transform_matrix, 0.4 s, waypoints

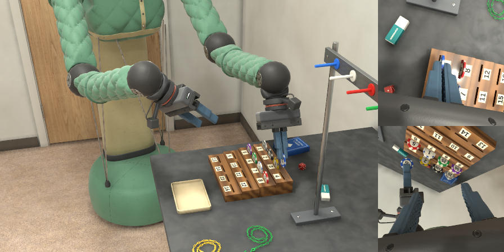R 1029 -51 191, 11 73 -68, -81 -32 -48, 59. L 1147 122 102, 45 -10 -89, -21 -98 0, 2. Camera 2045 -496 774, -82 32 -47, 38 92 -4
right matrix: 0.569 -0.814 0.113 1.029 -0.607 -0.324 0.726 -0.051 -0.555 -0.482 -0.679 0.191; gripper: 0.059
left matrix: 0.866 -0.212 0.454 1.147 -0.189 -0.977 -0.096 0.122 0.464 -0.002 -0.886 0.102; gripper: 0.002

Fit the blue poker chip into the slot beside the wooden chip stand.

right matrix: 0.569 -0.814 0.115 1.029 -0.608 -0.323 0.725 -0.051 -0.553 -0.483 -0.679 0.191
left matrix: 0.864 -0.212 0.456 1.151 -0.189 -0.977 -0.097 0.121 0.466 -0.002 -0.885 0.077; gripper: 0.000
